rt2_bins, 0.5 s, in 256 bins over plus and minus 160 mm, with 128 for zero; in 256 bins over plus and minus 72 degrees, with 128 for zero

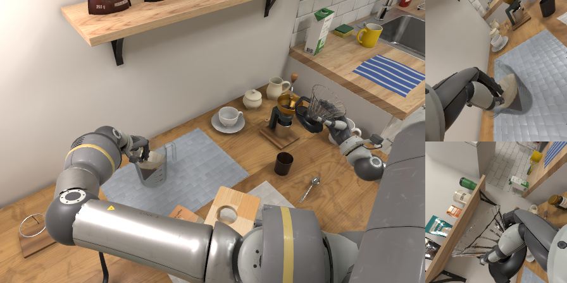R 630 38 359, 26 90 35, 97 -24 -9, 65, tips 12 -3 105, 17 78 106, 3 71 106, -10 71 102, -23 77 90. L 540 565 150, 2 0 -100, -94 35 -2, 1, tips 12 -30 104, 20 -44 105, 6 -43 105, -9 -36 47, -18 -35 43. Camera -49 266 894, 69 8 -72, 14 -99 2

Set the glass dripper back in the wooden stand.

0 128 128 128 128 128 128 97 128 128 128 128 128 128 128 128 128 128 128 128 128 128 128 128 128 159 124 118 128 183 128 136 128 128 118 128 128 118 128 128 128 131 128 129 130
